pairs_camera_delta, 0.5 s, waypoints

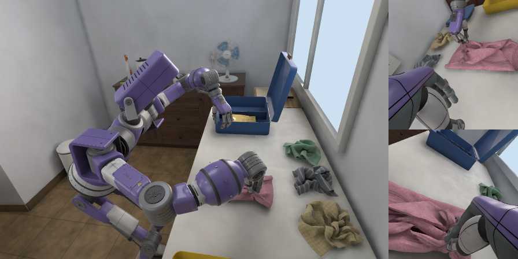R 215 226 851, 7 87 49, 43 -47 77, 0, tips 13 40 125, 22 48 125, 3 50 127, -12 47 121. L 122 -27 1080, -2 81 58, -63 -46 62, 30, tips 15 -24 124, 21 -70 125, 4 -69 125, -12 -70 122. Base. Camera 690, -7 -87 -49

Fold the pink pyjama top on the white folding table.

R: position x=+7 y=-7 z=+12 rotation rx=-4.4 ry=-8.8 rz=-3.7 thumb thumb_x=+7 thumb_y=+38 thumb_z=-21 index index_x=-4 index_y=-21 index_z=-11 middle middle_x=+1 middle_y=-13 middle_z=-7 ring ring_x=+0 ring_y=+0 ring_z=+0 | L: position x=+0 y=+0 z=+0 grip=+1 thumb thumb_x=+0 thumb_y=+0 thumb_z=+0 index index_x=+0 index_y=+0 index_z=+0 middle middle_x=+0 middle_y=-1 middle_z=+0 | base forward=+0 left=+0 turn_left=+0.0
